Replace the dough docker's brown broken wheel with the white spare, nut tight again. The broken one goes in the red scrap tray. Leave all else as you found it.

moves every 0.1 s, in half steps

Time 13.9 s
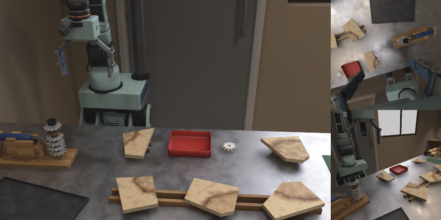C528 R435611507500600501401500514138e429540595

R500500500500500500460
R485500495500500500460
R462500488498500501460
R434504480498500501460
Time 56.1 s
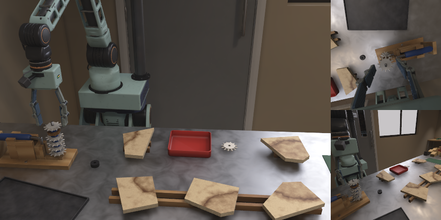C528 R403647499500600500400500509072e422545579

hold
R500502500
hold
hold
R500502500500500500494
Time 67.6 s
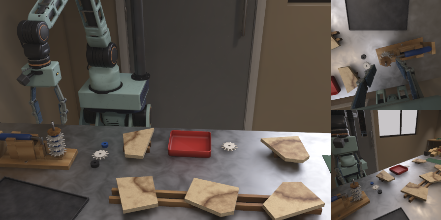C528 R403646499501600501400501508070e422545579

R503548501
R503524501
R501508502
hold
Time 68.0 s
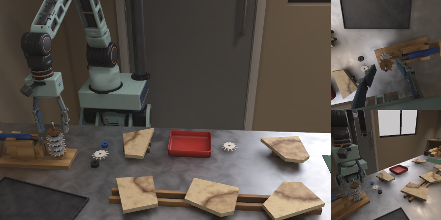C528 R403653499500600500400500508070e422545577

R500500500
hold
R500502500500500500494
hold
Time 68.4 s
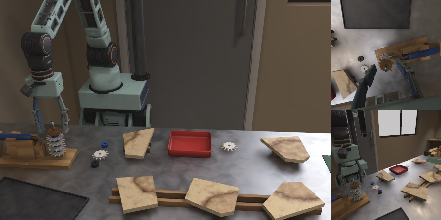C528 R403653499500600500400500508066e422545577

hold
hold
R500500500500500500460
R500500500500500500460
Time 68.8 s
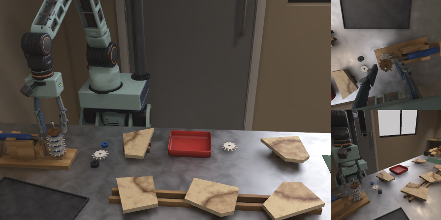C528 R403653499500600500400500508053e422545577

R500500500500500500460
R500500500500500500460
R500500500500500500490
R500500500500500500490
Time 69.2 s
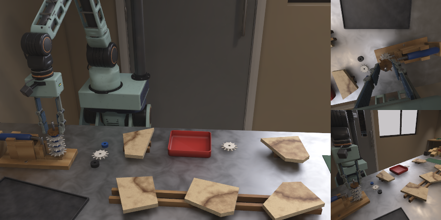C528 R403653499500600500400500508042e422545577

R500500500500500500490
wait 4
R500480500
R500460500
R500446500
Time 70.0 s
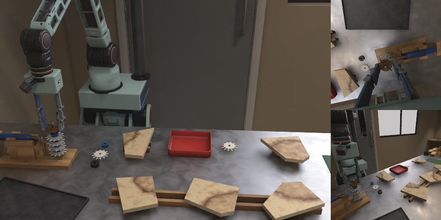C528 R403649499500600500400500508042e422545578

R506444501
R534452505
R568464507
R593480513
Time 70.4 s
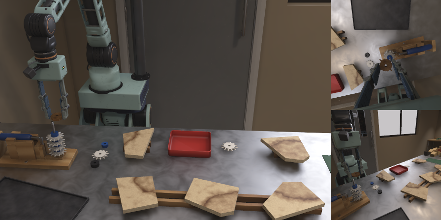C528 R410638500500600500400500508042e425543583

R604494516
R608500516
R609500513
R607500514
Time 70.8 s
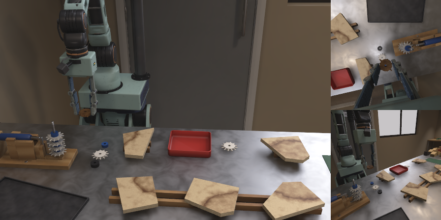C528 R433637503499600500400499508042e429542587

R611502516
R608500516
R608500516
R607500514
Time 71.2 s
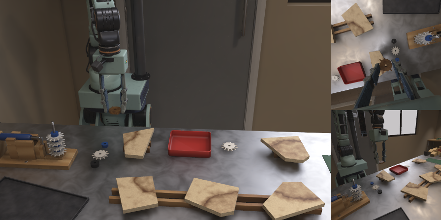C528 R457638506499600500400499508042e433542587

R610500514
R610500514
R607500514
R608502516
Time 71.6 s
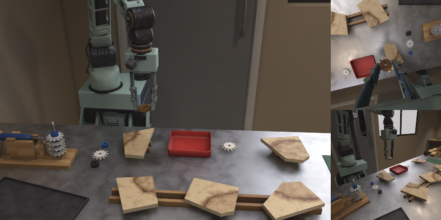C528 R481638508499600500400499508042e438544582

R608508516
R604520513
R600534514
R590556513
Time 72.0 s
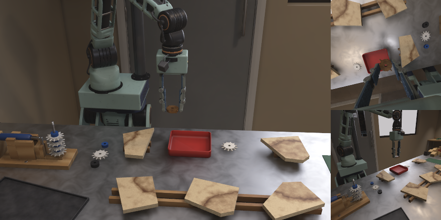C528 R504642511499600500400499508042e447548574

R575574510
R554590507
R535598504
R517588501
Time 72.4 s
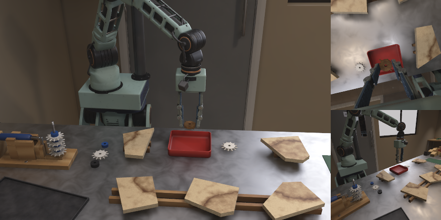C528 R516660513499600500400499508042e456555566

R504564500
R500534500
hold
hold
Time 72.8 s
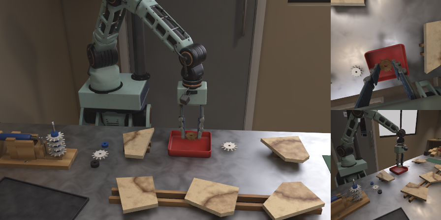C528 R517669513500600500400500508042e458557563

hold
hold
R499514506
R496532509
R498544508
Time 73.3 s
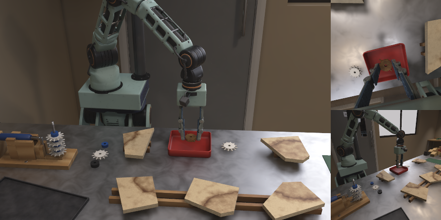C528 R517672514500600500400500508042e458557563

R499546503
R500536500
R500522500
R498510501
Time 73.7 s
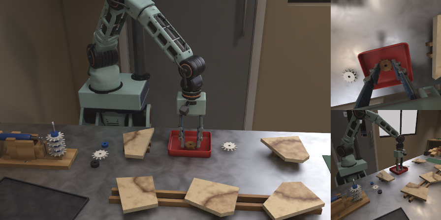C528 R517680515500600500400500508042e460560560

hold
hold
hold
R500500500500500500513
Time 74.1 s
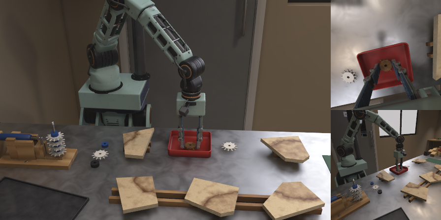C528 R516680515500600500400500508042e460560560

hold
hold
hold
R500498500
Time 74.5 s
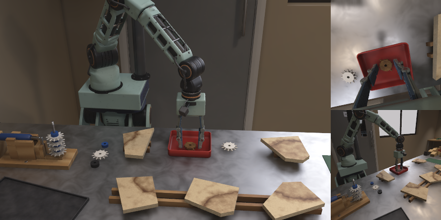C528 R516680515500600500400500508055e460560560

R500488500
R502474499
R500452500
R503438501500494500521
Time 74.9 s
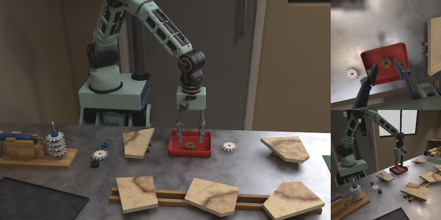C528 R516673515500600500400500508055e459558562

R519434500500482500500
R538442500500468500500
R558466499500462500500
R573488500500462500500
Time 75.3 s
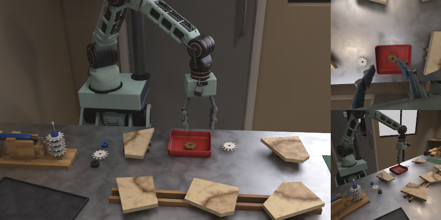C528 R526663514500600500401500485076e459557564

R579500498500464500500
R582500499500462500500
R582502499500462500500
R580508500500462500500
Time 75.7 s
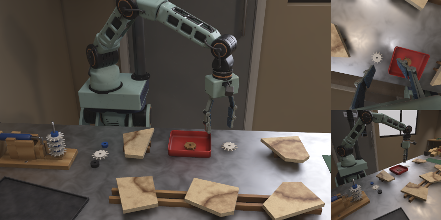C528 R544663514499600500410500457076e470566558

R567526499499462498500
R553544498499464498500
R532550499499468498500e521538477
R514546501499476498500
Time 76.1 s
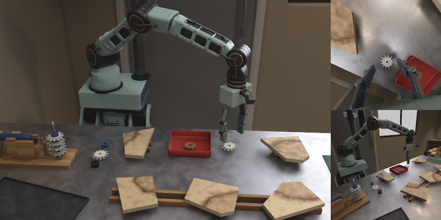C528 R553672514500600500423500436076e478577553

R502532499499488498500
R500520500
R500508500
R499502498500500500500
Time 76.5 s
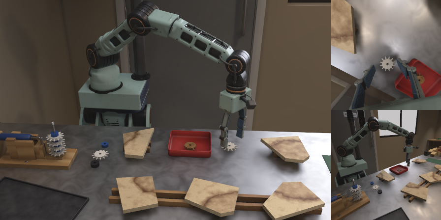C528 R553676514500600500425500433076e478579552

hold
R500500500
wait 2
R497504502500512500500
R492508502500524500500
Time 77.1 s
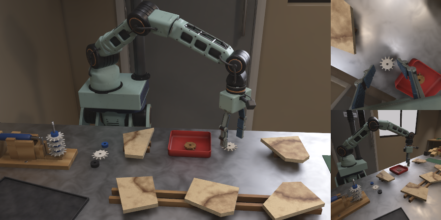C528 R553676514500600500423500436076e478578552

R490514504500528500500
R493520504500528500500
R497520502500520500500
R497516499500510500500
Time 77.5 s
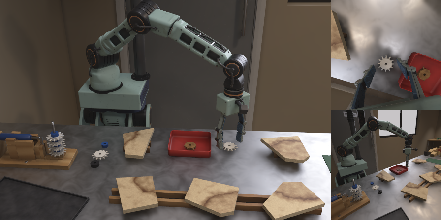C528 R551680515500600500413500452076e479578553

R499512498
R500510500
hold
hold
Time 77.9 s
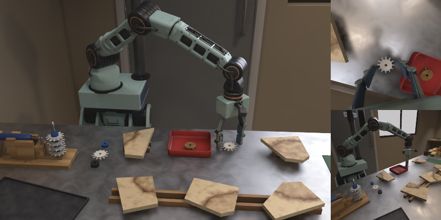C528 R551682515500600500412500453076e479579553

R500500500500500500460
R500500500500500500460
R500500500500500500460
R500500500500500500460
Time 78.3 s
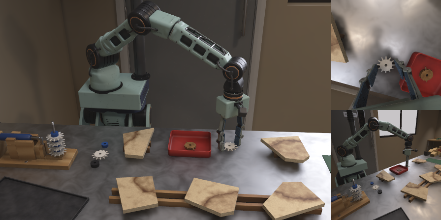C528 R551682515500600500412500453057e479579553

R500500500500500500460
R500500500500500500490
R500500500500500500490
R500500500500500500490
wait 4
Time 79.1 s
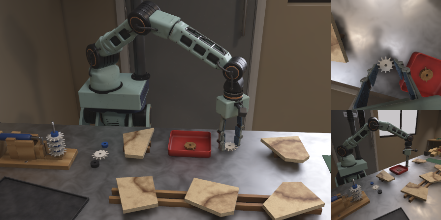C528 R551682515500600500412500453056e479579553

R500480500
R500458500
R497426499500504500500
R496406500500508500500
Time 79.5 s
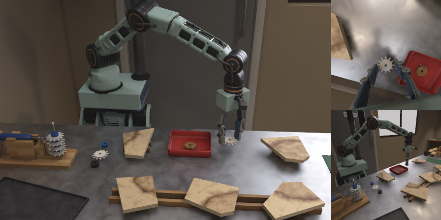C528 R551673514500600500411500454056e477575554

R490394499500510500500
R477396498500510500500
R459402495503510501500
R442412493503510501500
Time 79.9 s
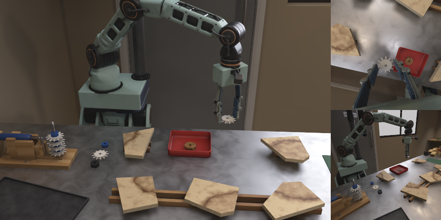C528 R546651514500600500408500461056e471566559

R425430492501510502500
R410448492501510502500
R399466489500510500500
R396482487500510500500
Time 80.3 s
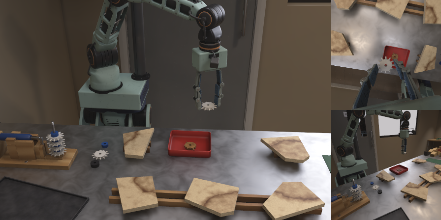C528 R528638512501600500405501468056e458555565

R391494487501510502500
R393498486501508502500
R393500486499508503500
R391500487499510503500
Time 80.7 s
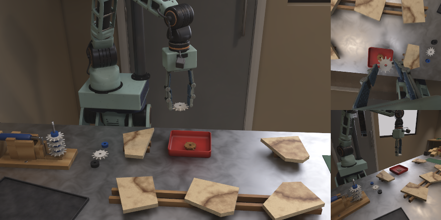C528 R504637509501600500403501474056e445548573

R391500487501510502500
R391500487501510502500
R391500487501510502500
R394500488501510502500
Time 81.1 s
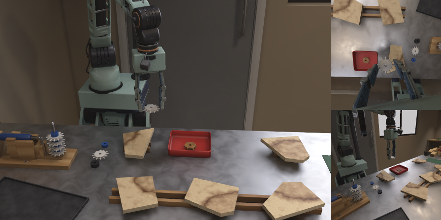C528 R481637507501600500402501482056e437544581

R393500486501510502500
R394500488501510502500
R392500489501510502500
R388500487499510503500
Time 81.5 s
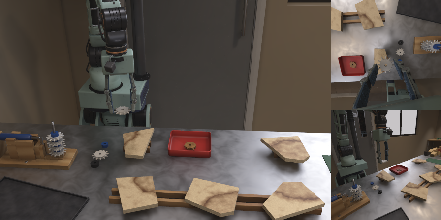C528 R457637505501600500401501489056e432542586

R391500487498510501500
R393500486500510500500
R391500487501510502500
R391502487501510502500
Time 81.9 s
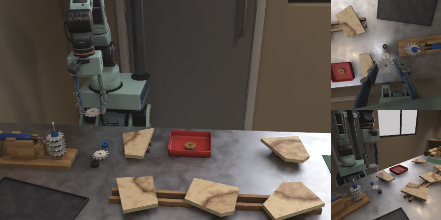C528 R433637502501600500400501497056e428542587

R394500488499510503500
R393500486499510503500
R398504487500510500500
R411510489500510500500
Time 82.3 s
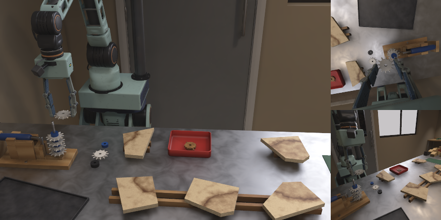C528 R410638500501600500400501504056e424543583

R447516495499508503500
R480520498499506503500
R497516499
hold
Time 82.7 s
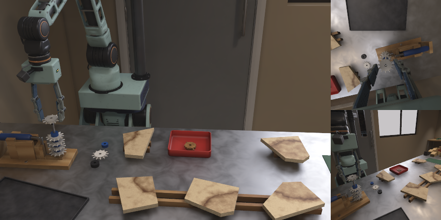C528 R403642499500600500400500509056e422544581

hold
hold
R501508502
R501516502
hold
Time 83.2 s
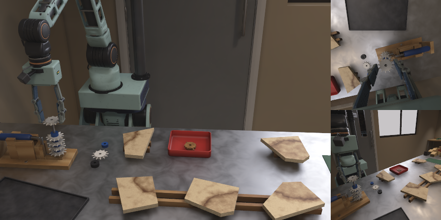C528 R403643499500600500400500509056e422544580

R500504500
hold
hold
R502504499
R503508498
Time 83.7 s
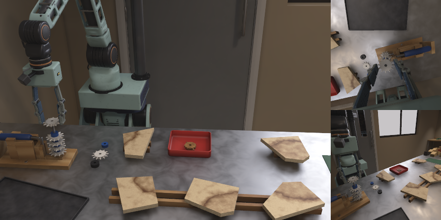C528 R403644499500600500400500509056e422544580

R503508498
R503508501
R498506501
R497506502
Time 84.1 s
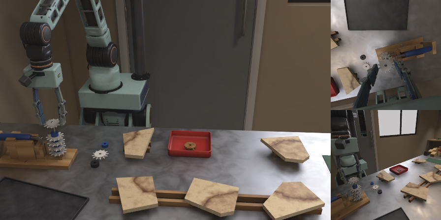C528 R404645499500600500400500509056e422544580

R496506500
R494508501
R496510500
R502508499
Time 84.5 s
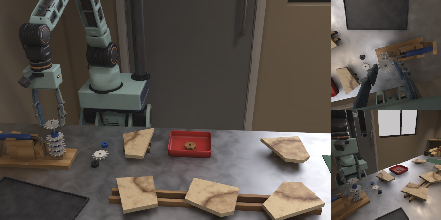C528 R403646499500600500400500509056e422544579

hold
hold
hold
R500516500
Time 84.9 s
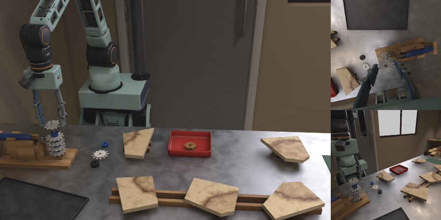C528 R403646499500600500400500509056e422544579

R500530500
R500534500
R500524500
R501512502
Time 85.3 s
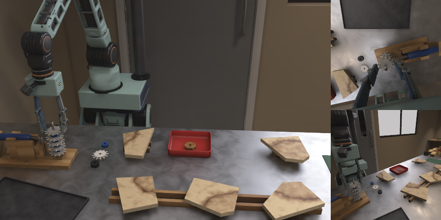C528 R403653499500600500400500509056e421545577

R500504500
hold
hold
hold
R500500500500500500515
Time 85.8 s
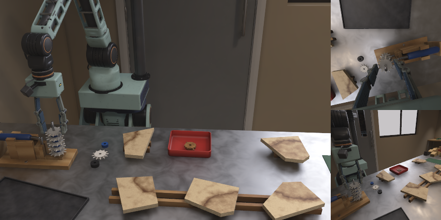C528 R403653499500600500400500509056e421545577

hold
hold
hold
hold
